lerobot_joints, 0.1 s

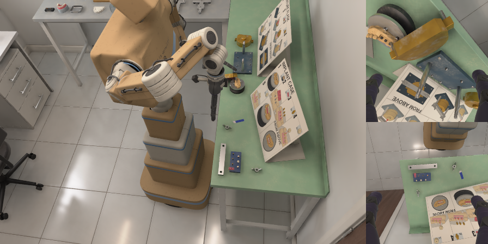R joints 130 24 -105 105 -83 35 78, 358 -198 435, 0 0 -100, 0 100 0, 126, tips 0 -74 146, 0 74 147. L joints -9 30 -56 122 84 -60 -59, 301 316 103, 59 23 -78, -70 63 -34, 126, tips 0 75 146, 0 -74 147. Torso joints 695. Base. Camera 528 -909 1384, -24 52 -82, 96 25 -12
{"right_j1.pos": 129.9, "right_j2.pos": 24.2, "right_j3.pos": -104.9, "right_j4.pos": 104.6, "right_j5.pos": -83.4, "right_j6.pos": 35.5, "right_j7.pos": 77.7, "right_grip.pos": 100, "right_thumb_x.pos": 0.0, "right_thumb_y.pos": -74.4, "right_thumb_z.pos": 146.1, "right_index_x.pos": 0.0, "right_index_y.pos": 73.6, "right_index_z.pos": 146.7, "left_j1.pos": -8.7, "left_j2.pos": 30.4, "left_j3.pos": -56.2, "left_j4.pos": 122.4, "left_j5.pos": 83.6, "left_j6.pos": -59.6, "left_j7.pos": -58.7, "left_grip.pos": 100, "left_thumb_x.pos": 0.0, "left_thumb_y.pos": 74.8, "left_thumb_z.pos": 145.9, "left_index_x.pos": 0.0, "left_index_y.pos": -73.9, "left_index_z.pos": 146.6, "t1.pos": 695.4, "forward.pos": 0.0, "left.pos": 0.0, "turn_left.pos": 0.0}

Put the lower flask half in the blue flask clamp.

{"right_j1.pos": 130.0, "right_j2.pos": 24.2, "right_j3.pos": -104.9, "right_j4.pos": 104.6, "right_j5.pos": -83.4, "right_j6.pos": 35.5, "right_j7.pos": 77.7, "right_grip.pos": 100, "right_thumb_x.pos": 0.0, "right_thumb_y.pos": -74.4, "right_thumb_z.pos": 146.1, "right_index_x.pos": 0.0, "right_index_y.pos": 73.6, "right_index_z.pos": 146.8, "left_j1.pos": -14.5, "left_j2.pos": 17.5, "left_j3.pos": -46.7, "left_j4.pos": 120.2, "left_j5.pos": 84.6, "left_j6.pos": -51.7, "left_j7.pos": -58.4, "left_grip.pos": 100, "left_thumb_x.pos": 0.0, "left_thumb_y.pos": 74.4, "left_thumb_z.pos": 146.5, "left_index_x.pos": 0.0, "left_index_y.pos": -73.8, "left_index_z.pos": 146.6, "t1.pos": 695.5, "forward.pos": 0.2, "left.pos": -0.1, "turn_left.pos": 0.0}
